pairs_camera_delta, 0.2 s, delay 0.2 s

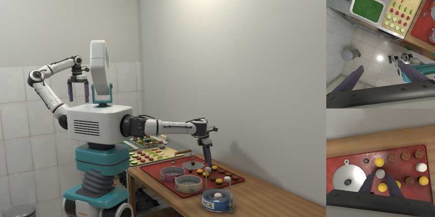R 284 338 1997, 18 97 19, 21 15 -97, 42. L -551 -55 2088, 3 98 17, 87 6 -49, 128. Base. Camera 1568, -3 -99 -17

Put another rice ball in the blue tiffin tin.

R: position x=+0 y=+9 z=+1 rotation rx=+0.2 ry=-0.1 rz=-0.1 grip=+5 | L: position x=+0 y=+0 z=+0 | base forward=+0 left=+0 turn_left=+0.0
